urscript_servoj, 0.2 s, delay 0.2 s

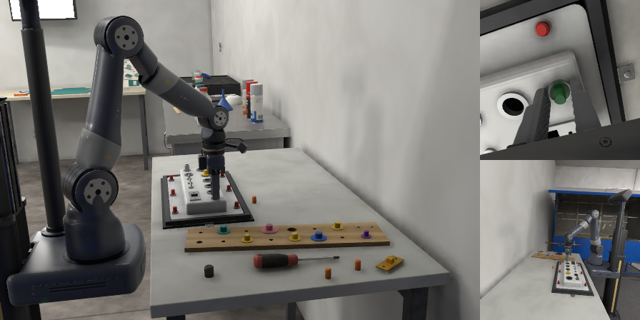R joints -25 22 104 1 54 26, 385 155 68, -1 0 -100, -1 -100 0, 24. Torso joints 460. Base. Camera 237 -1196 531, 16 95 -26, 99 -17 -3
servoj([-0.4395, 0.3798, 1.8210, 0.0093, 0.9481, 0.4483])
rq_move(199)
set_torso([0.460])
set_base([0.000, 0.000, 0.0000])

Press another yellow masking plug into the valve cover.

servoj([-0.4347, 0.3602, 1.8076, 0.0080, 0.9808, 0.4445])
set_base([0.000, 0.000, -0.0004])
